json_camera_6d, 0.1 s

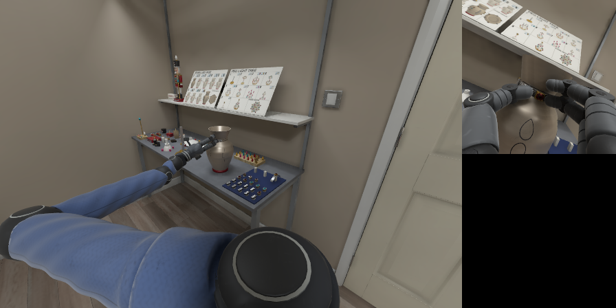R -107 -89 1026, 65 -52 55, 61 -7 -79, 21, tips 0 -22 159, 15 20 160, -15 21 160. Base. Head -72 22. Camera 1284, 0 -92 -39
{"arm": {"position": [-0.107, -0.089, 1.026], "rotation": [-0.454, -0.850, -0.267, 0.606, -0.075, -0.792], "gripper": 0.021, "thumb": [0.000, -0.022, 0.159], "index": [0.015, 0.020, 0.160], "middle": [-0.015, 0.021, 0.160]}, "base": [0.000, 0.000, 0.000], "head": [-1.259, 0.390]}

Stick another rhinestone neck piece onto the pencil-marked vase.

{"arm": {"position": [-0.107, -0.089, 1.025], "rotation": [-0.453, -0.852, -0.262, 0.600, -0.074, -0.797], "gripper": 0.021, "thumb": [0.000, -0.022, 0.158], "index": [0.015, 0.020, 0.160], "middle": [-0.015, 0.021, 0.160]}, "base": [0.000, 0.000, 0.000], "head": [-1.258, 0.390]}
